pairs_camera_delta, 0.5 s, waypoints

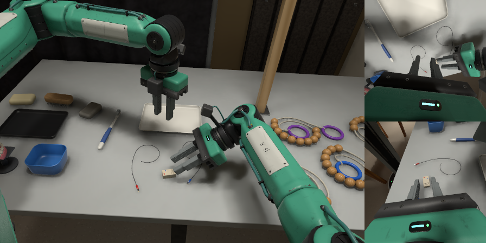R -13 110 706, -83 51 20, -20 -62 76, 31. L -49 -24 715, -5 78 63, 83 38 -41, 28. Camera 572, 4 -78 -63

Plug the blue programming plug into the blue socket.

R: position x=-3 y=+21 z=+16 rotation rx=-0.1 ry=-0.6 rz=+0.3 | L: position x=+0 y=+0 z=+0
